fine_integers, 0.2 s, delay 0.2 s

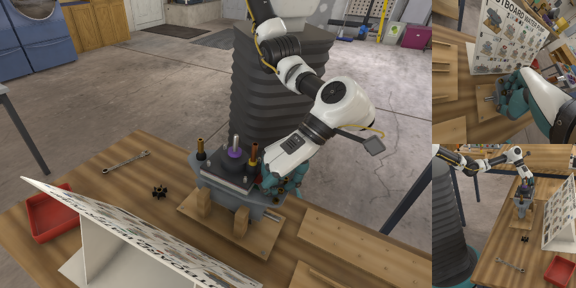R 583 -251 165, 0 0 -100, 14 -99 0, 7, tips 18 31 106, 18 63 107, 7 42 72, -10 40 65, -21 39 58. Base. Camera 890 -466 562, -77 18 -61, 22 98 1
58281,-25111,16516,31333,2237,-6,704,1751,3072,10591,1778,6337,10692,655,4217,7173,-1025,4048,6461,-2142,3935,5839,0,0,0

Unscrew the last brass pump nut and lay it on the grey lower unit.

58266,-25084,18462,31398,2524,-67,996,1753,2950,10636,1715,6481,10752,552,4424,7659,-1024,4012,6599,-2142,3935,5939,-3,0,0
